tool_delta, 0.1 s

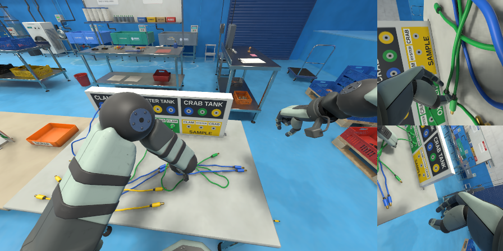R 321 293 306, 19 98 6, -32 0 95, 10, tips 13 23 105, 13 56 105, 5 37 63, -8 34 55. L -64 531 395, -53 73 42, -59 4 -81, 14, tips 12 -21 104, 13 -58 105, 6 -37 62, -8 -34 56. Base. Head 7 41. Camera 1369, 0 66 75, 100 0 0

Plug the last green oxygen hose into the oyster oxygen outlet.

R500500500500500500499t500500500i500499501m500500500r500500500 L500500500500500500497t500496500i500502500m500500500r500500500 B500500500
